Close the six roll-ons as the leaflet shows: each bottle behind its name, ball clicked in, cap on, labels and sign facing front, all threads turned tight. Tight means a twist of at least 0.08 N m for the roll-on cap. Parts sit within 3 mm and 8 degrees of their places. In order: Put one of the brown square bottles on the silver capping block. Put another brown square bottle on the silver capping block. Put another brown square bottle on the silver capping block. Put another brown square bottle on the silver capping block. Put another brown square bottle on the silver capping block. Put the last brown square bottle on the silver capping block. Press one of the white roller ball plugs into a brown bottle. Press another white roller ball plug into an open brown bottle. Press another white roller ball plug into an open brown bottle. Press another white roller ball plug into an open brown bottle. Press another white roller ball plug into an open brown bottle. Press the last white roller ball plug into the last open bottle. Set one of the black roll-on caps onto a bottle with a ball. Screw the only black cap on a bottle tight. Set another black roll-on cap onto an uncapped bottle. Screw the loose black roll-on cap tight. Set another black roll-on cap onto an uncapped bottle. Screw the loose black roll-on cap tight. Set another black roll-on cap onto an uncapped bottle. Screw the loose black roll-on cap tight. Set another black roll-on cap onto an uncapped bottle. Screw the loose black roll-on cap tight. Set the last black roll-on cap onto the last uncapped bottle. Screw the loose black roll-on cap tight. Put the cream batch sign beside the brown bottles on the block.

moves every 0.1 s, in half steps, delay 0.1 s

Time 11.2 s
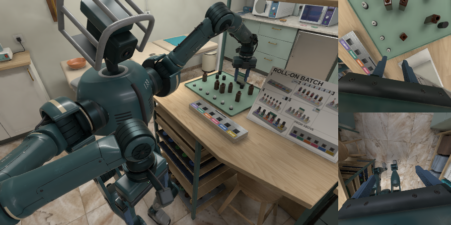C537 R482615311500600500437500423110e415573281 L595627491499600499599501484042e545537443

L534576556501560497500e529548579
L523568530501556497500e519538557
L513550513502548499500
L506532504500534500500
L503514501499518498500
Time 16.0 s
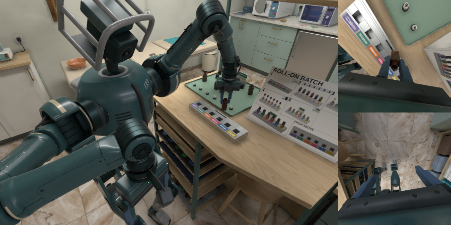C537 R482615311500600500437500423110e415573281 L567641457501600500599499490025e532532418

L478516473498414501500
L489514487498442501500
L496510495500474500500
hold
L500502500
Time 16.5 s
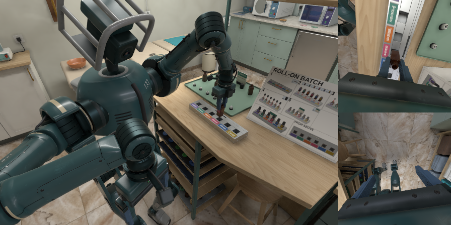C537 R482615311500600500437500422110e415573281 L562645450500600500585499553025e530538405

hold
hold
hold
L500510500493500498500
L501522497488500496500
L502528499
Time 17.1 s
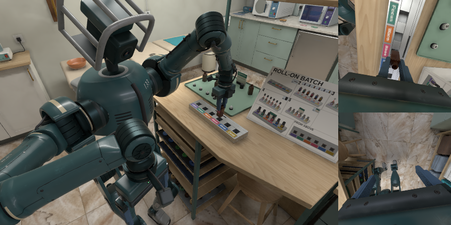C537 R482615311500600500437500423110e415573281 L562646450501600499585500552025e531538407

L500526500497500499500
L499528498
L499528498
L500524500
L500518500
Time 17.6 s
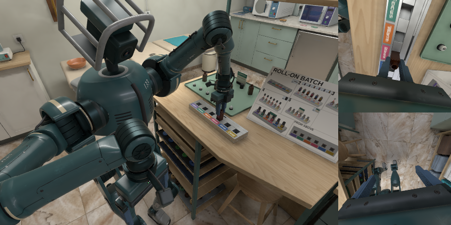C537 R482615311500600500437500423110e415573281 L562653450503600495585500553025e537539413

hold
L500502500
hold
hold
L500500500
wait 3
L500500500500500500517
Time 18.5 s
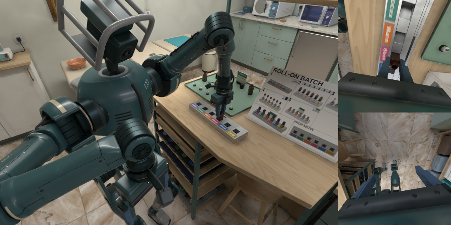C537 R482615311500600500437500423110e415573281 L562655450503600495585500553025e539540414

hold
hold
hold
L500496500
L500486500
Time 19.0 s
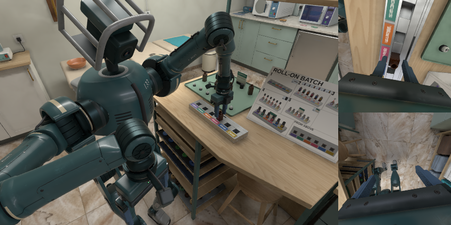C537 R482615311500600500437500422110e415573281 L562655450503600495585501553042e539540414

L501470502
L501448502
L501440515500498500500
L506450536500492500500
L512468566501488502500
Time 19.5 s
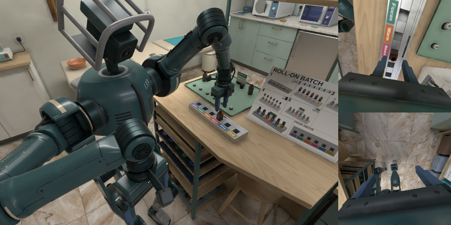C537 R482615311500600500437500423110e415573281 L562644452503600495584500554042e532537410

L517486594501488504500e542502556
L519494614503488503500e555508574
L519500618505488503500e555516576
L517502621505486503500e553524575
L518502623505486503500e548528579
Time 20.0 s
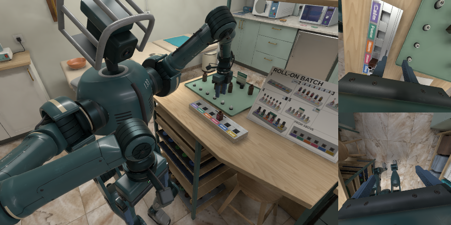C537 R482615311500600500437500422110e415572281 L566641479501600497578501563042e542538425

L519502620504488501500
L522502621502488499500
L519502620502486499500
L520502622502486499500
L521502619502488499500
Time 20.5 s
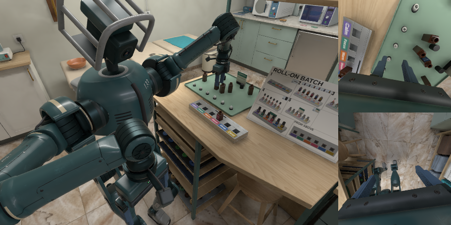C537 R482615311500600500437500422110e415573281 L571641511500600499569501572042e553546448

L519504614500488500500
L517510606502486499500e503548590
L514520584502486499500e498542575
L512524559501488497500
L506524532501490497500
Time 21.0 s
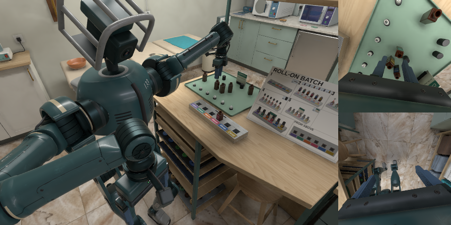C537 R482615311500600500437500422110e415573281 L575643537499600499561501579042e555559471

L504520513502494499500
hold
hold
hold
L501514497499516498500
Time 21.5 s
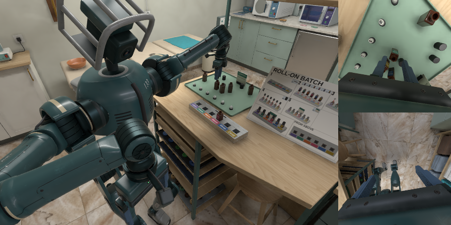C537 R482615311500600500437500423110e415572281 L576647541500600500557500582042e555563476

L503528497499528498500
L501542497500524500500
L501548497500512500500
L498542501
L500526500
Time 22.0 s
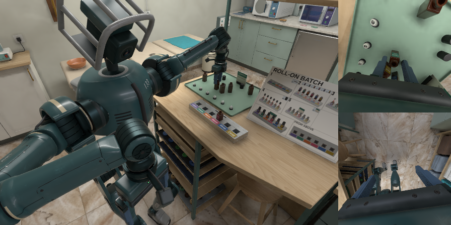C537 R482615311500600500437500422110e415572281 L576655541500600500569500572042e555566478

L500516500
L500508500
L500504500
hold
hold
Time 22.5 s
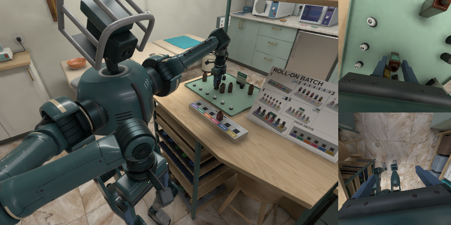C537 R482615311500600500437500422110e415572281 L576660541501600500569500572042e555568479

hold
L500500500500500500460
L500500500500500500460
L500500500500500500460
hold
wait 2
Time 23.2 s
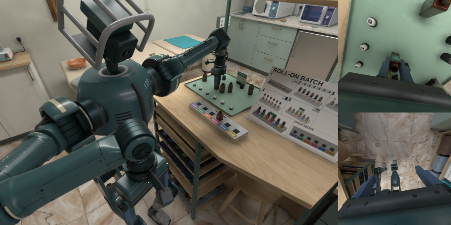C537 R482615311500600500437500422110e415572281 L576660541501600500569500572025e555568479

L500492500
L500480500501500502500
L497464491501490502500
L490446476501476502500
L477442451500464500500
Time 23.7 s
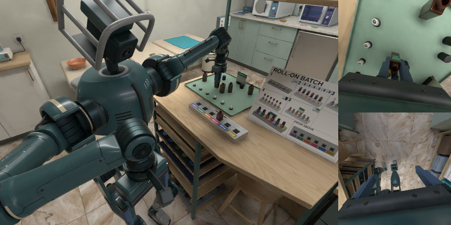C537 R482615311500600500437500422110e415572281 L576654539500600500565500576025e555566477

L466450423500456500500
L457464403501452502500
L452478394499452503500e495454403
L450488390499450503500e489460405
L450494388498450501500
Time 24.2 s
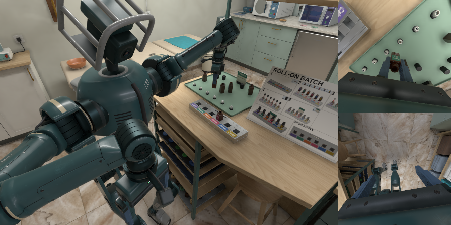C537 R482615311500600500437500423110e415573281 L566644517500600500529500596025e556553455

L449498386500450500500
L448500389501452502500
L452502394499452503500
L453504398499450503500e467492410
L460506412498450501500e469498422
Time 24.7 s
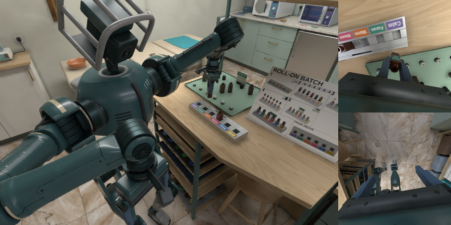C537 R482615311500600500437500423110e415572281 L553644488500600501484499599025e551547428

L469510432498452501500e477506438
L479516456498458501500e491512461
L489518474501466502500e497512480
L494514489501480502500e504508492
L499508496500492500500e504506501
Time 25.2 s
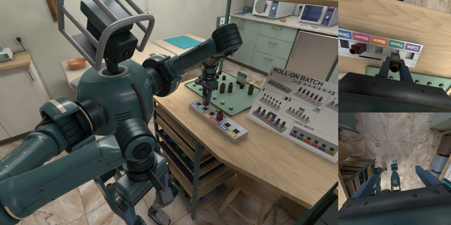C537 R482615311500600500437500422110e415573281 L547647474499600500449499586025e546548414

L500504500
L500502500
hold
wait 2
L498508501
L498518501
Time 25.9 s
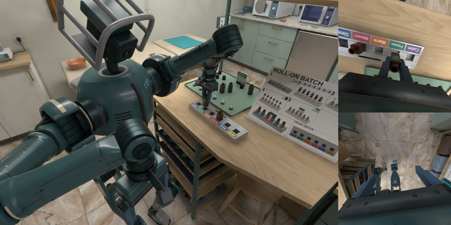C537 R482615311500600500437500422110e415572281 L547648474500600500448500585025e547549414

L498526501
L499528503
L501528502
L500528500499500498500
L499524498
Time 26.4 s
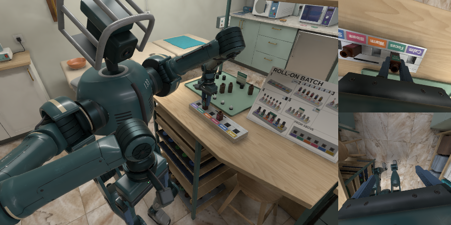C537 R482615311500600500437500422110e415572281 L546655475500600500448500585025e550552417

L497518499
hold
hold
hold
L499500498499500503517
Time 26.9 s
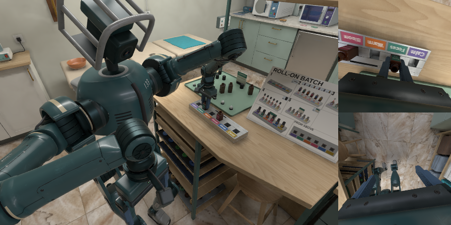C537 R482615311500600500437500423110e415572281 L546659475501600500448500585025e552553419

hold
L500500500500500500500
hold
hold
hold
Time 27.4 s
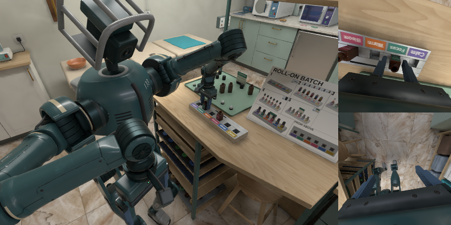C537 R482615311500600500437500423110e415572281 L546659474500600500448500585042e552554419

L500492500
L500478500
L500460500499504503500
L501440504501510502500
L505436521500528500500e472464499
L508446548497554499500e488462540
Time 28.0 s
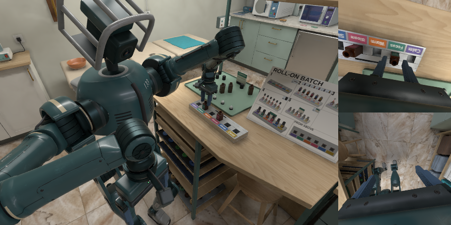C537 R482615311500600500437500422110e415572281 L546650475499600500451500587042e548550415

L511466583498572501500e510470579
L515482609500580500500e519480607
L520492622500584500500e518488623
L519500625500584500500
L519502625499582498500
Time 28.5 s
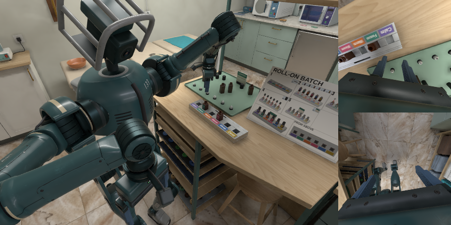C537 R482615311500600500437500422110e415573281 L550641497499600499512501599042e549543437

L519502625499582498500
L521502626499584498500
L521502626501584497500
L521502626501582497500
L521502626501582497500
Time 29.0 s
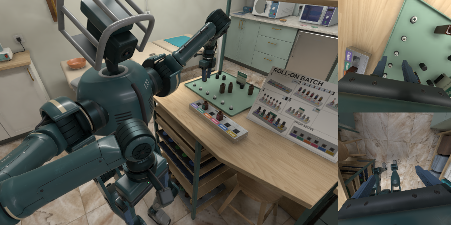C537 R482615311500600500437500422110e415573281 L554641531499600499577501563042e548547468

L521502626501584497500e488566595
L521504626501584497500e497592585
L518508610499582498500e494600576
L515516590499582498500e485598568
L512522561501572497500e487582549
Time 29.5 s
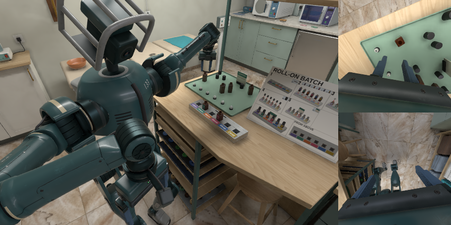C537 R482615311500600500437500422110e415573281 L559642560499600500600501500042e545567493

L506524532501556497500
L504518511501536497500
hold
hold
hold
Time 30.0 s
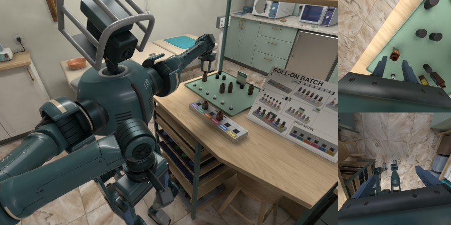C537 R482615311500600500437500423110e415573281 L560647571499600500587501450042e543579500

L503512501499530498500
L503528503499556496500
L503542503499546498500
L503548501500522500500
L500540500500506500500
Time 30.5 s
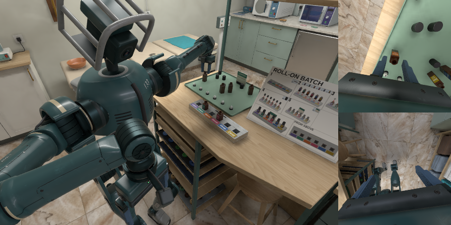C537 R482615311500600500437500422110e415573281 L561652572500600500570500429042e542581501

L499528498
L500514500
L500508500
L500504500
hold
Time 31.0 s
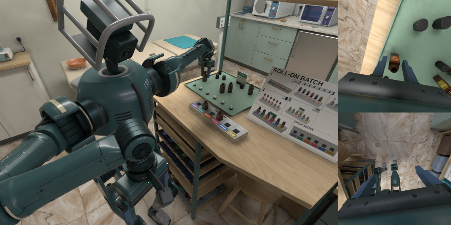C537 R482615311500600500437500422110e415573281 L561659572500600500568500427042e541584502

hold
L497500499500498500500
L497500497500496500500
L496500495500494500500
L497500497500494500500
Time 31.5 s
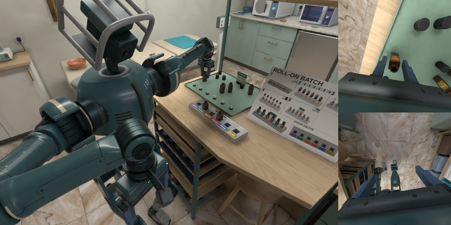C537 R482615311500600500437500422110e415573281 L560659571500600500570500428042e541583502

L497500499
hold
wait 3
L500498500500500500460
L500500500500500500460
L500500500500500500461
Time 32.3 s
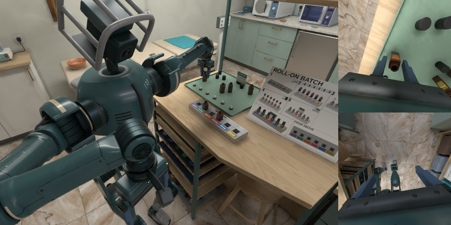C537 R482615311500600500437500422110e415573281 L560659571500600500571500430040e541583502

hold
hold
hold
L500492500
L500478500503496501500
L506458487503480501500
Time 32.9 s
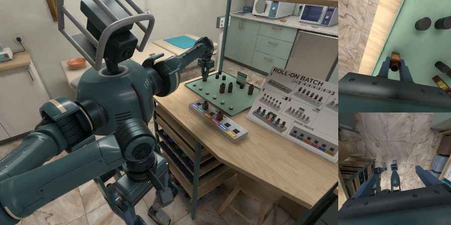C537 R482615311500600500437500422110e415573281 L560659571500600500571500430025e542582502

L513442464501454502500
L522438434500434500500
L530450401500422500500
L531466380498418501500
L528482370499416503500
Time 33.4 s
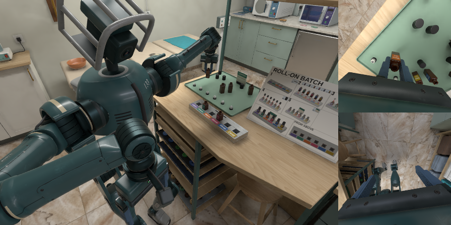C537 R482615311500600500437500422110e415572281 L563647561501600501592500460025e549567488

L521492368499416503500
L514496367500416500500
L506498367500418500500
L500500367498416501500
L492500370498418501500
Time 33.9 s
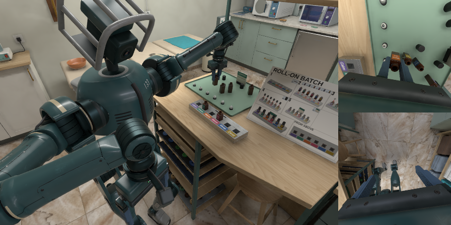C537 R482615311500600500437500422110e415572281 L569643523500600501591499542025e557555456

L486500370498416501500
L477498369500416500500
L469498371500416500500
L462500376498416501500e457504377
L457502379498416501500e446506383
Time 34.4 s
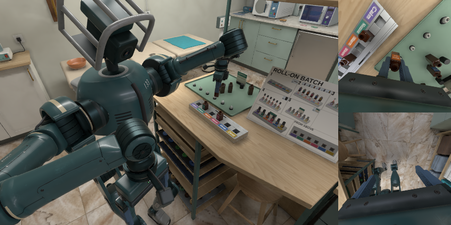C537 R482615311500600500437500423110e415572281 L565644489500600502537499593025e555555422

L459506396500416500500e445512398
L466514417500416500500
L475518443497426499500
L485520469497440499500
L494516487500460500500
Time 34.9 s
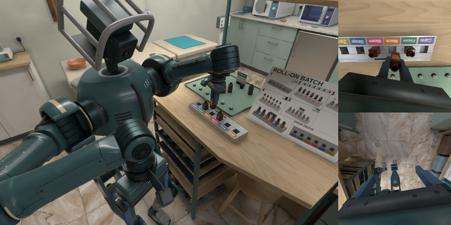C537 R482615311500600500437500423110e415573281 L555646464500600501464499593025e542559397

L499510496500482500500
L501506497
hold
hold
hold
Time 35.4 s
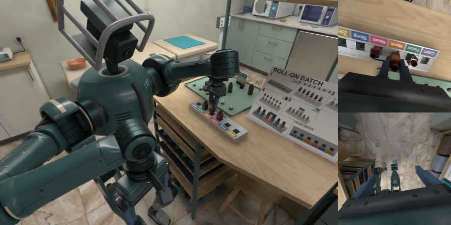C537 R482615311500600500437500422110e415573281 L554649462500600500447500585025e542562395

L500506500
L501514497
L501520497
L500524500
L500528500
L500528500
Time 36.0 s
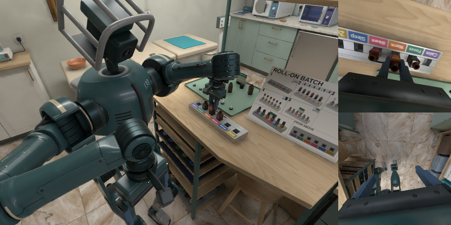C537 R482615311500600500437500423110e415573281 L554653462500600500448500585025e544564396

L500524500
L500518500
Le504500507
hold
L500500500
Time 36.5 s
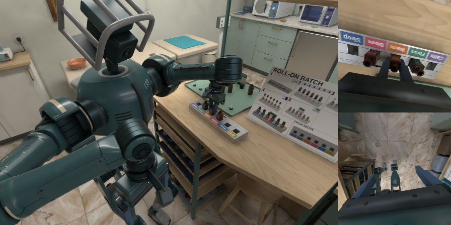C537 R482615311500600500437500423110e415573281 L554659462500600500448500585025e546567397

hold
L500500500500500500517
hold
hold
hold
